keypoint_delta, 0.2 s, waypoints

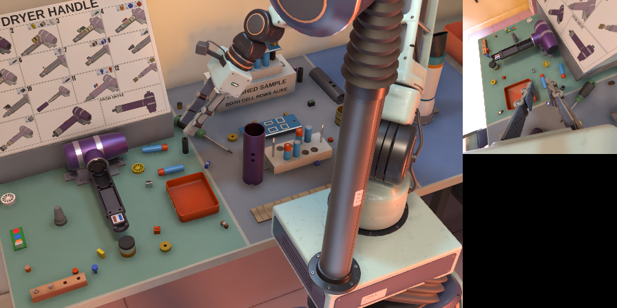R -92 970 1144, -58 80 -15, -25 0 97, 29. Base. Camera 1125, 0 68 73, 100 0 0

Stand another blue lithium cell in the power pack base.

R477546501506502496502502496 B500500500
